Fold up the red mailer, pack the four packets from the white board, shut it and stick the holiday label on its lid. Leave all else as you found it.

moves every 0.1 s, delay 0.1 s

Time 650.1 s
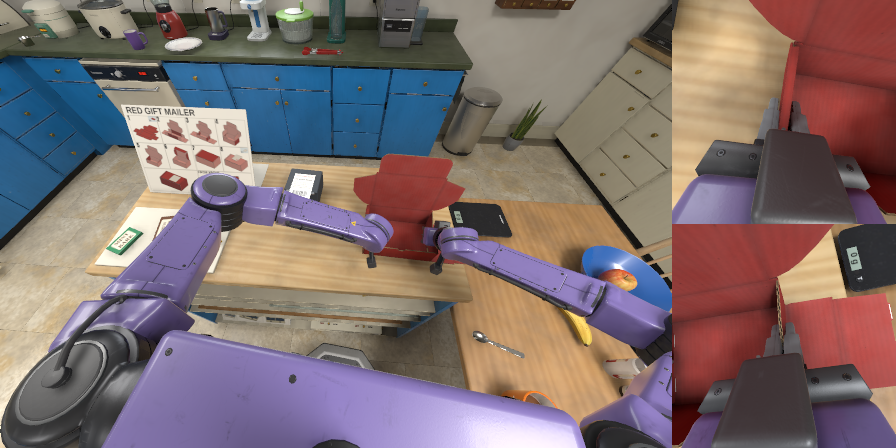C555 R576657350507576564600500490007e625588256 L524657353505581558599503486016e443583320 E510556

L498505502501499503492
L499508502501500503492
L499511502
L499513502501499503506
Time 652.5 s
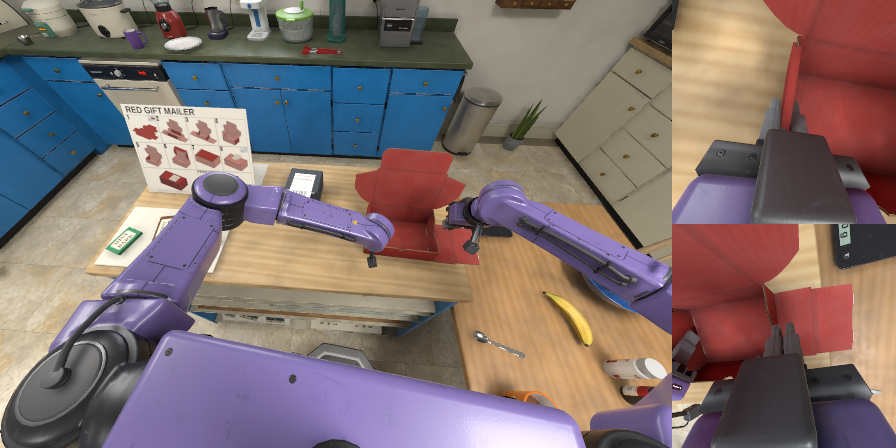C555 R585639343494594535599510490005e629577252 L524657353504581558599504486014e444582320 E510556

R561506485492496519500 L497503502501500499500
R561507490494497518500e503503486 L497503502501500495500
R555513493495497516500e500507497 L496502502500500491500
R545522495497497515500e498511506 L496502502500500489500
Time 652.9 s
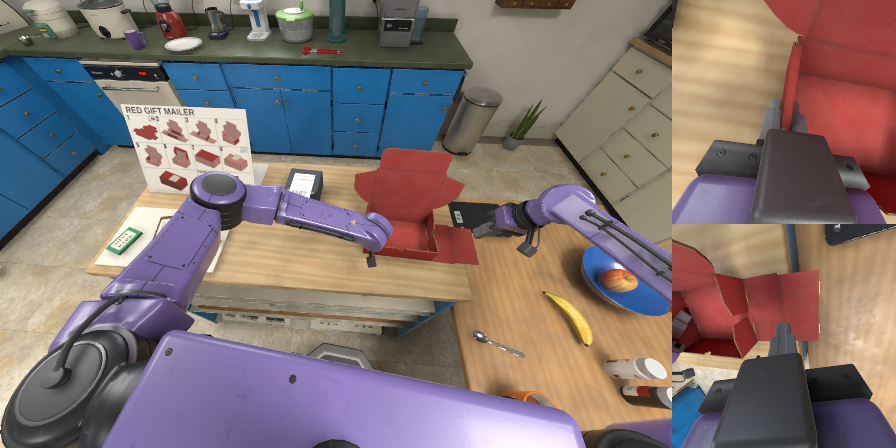C555 R605641337470593523595532494000e631576243 L524657354506581558599502487013e442582320 E510556

R527537498498497512500e495516512 L496503502500500489500
R510547499500498510500 L496503502500500491500
R493539501500499506500
R483521503
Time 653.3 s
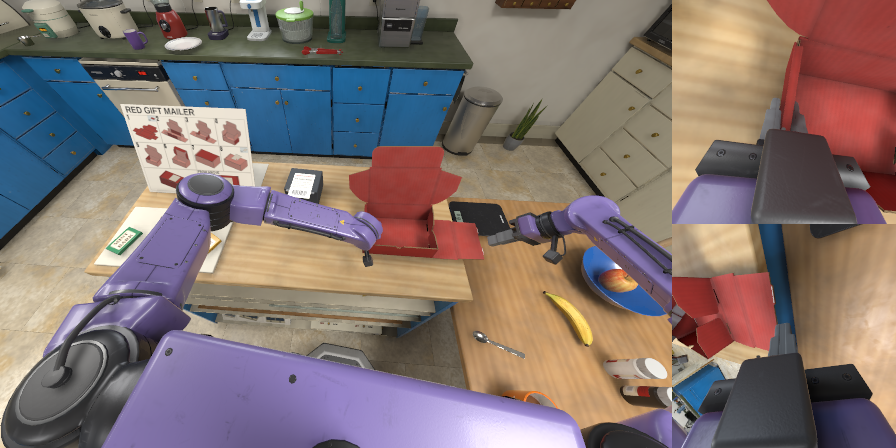C555 R617651336454587519588547496000e630581246 L523657354516581557599489487013e436583320 E510556

R477504504 L498502501
R477497503
R481489504502500499500 L499503501502500503500
R483481506504500500500 L500503501503501507500
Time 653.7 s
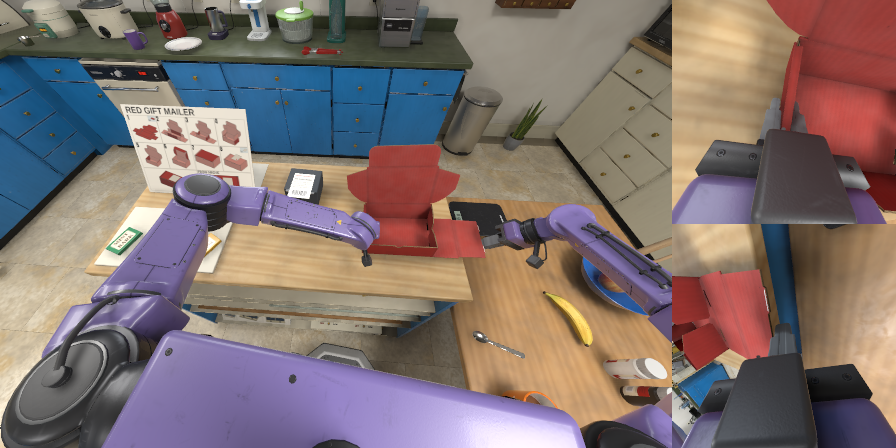C555 R611657336452586518587549496000e629583247 L523657354517581556598488488013e435583320 E510556

R478475510507500500500 L503503501503501510500
R475473513509500499500 L503503501503501510500
R475472514511500500500 L503503501503501509500
R477474514512499501515 L502502500503501508500e514503499
